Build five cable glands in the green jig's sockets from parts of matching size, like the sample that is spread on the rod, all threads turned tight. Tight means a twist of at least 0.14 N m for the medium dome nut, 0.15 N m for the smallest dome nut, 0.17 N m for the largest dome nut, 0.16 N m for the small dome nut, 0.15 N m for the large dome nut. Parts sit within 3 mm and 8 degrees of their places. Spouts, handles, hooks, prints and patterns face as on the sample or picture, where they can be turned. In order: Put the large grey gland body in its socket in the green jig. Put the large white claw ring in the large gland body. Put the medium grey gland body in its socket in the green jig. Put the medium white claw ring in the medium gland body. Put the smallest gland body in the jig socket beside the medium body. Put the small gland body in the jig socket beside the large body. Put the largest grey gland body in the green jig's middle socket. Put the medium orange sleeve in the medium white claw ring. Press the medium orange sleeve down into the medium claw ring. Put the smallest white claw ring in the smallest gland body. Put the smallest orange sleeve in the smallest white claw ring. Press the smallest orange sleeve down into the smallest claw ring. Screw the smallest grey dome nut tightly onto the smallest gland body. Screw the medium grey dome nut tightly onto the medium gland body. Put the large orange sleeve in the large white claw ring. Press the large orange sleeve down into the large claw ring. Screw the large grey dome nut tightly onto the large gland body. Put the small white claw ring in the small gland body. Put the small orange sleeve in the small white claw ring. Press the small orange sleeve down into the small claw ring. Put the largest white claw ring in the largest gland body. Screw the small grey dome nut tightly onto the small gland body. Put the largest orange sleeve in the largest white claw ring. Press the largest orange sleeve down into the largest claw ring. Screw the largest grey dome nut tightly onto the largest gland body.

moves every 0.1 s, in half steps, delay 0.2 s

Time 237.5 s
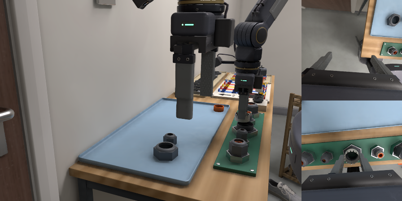C516 R570571446499600500540500592041e613452473 L517531351500600500541500591110e592451343

R502510502
R502512502
R502512500
R502512500
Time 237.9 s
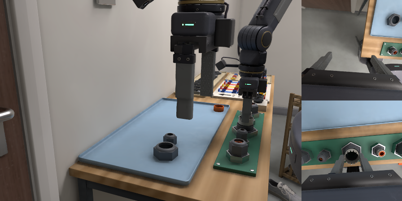C516 R570573446499600500539500592041e611453472 L517531351500600500541500591110e592451344

hold
hold
hold
R502500502500500500510
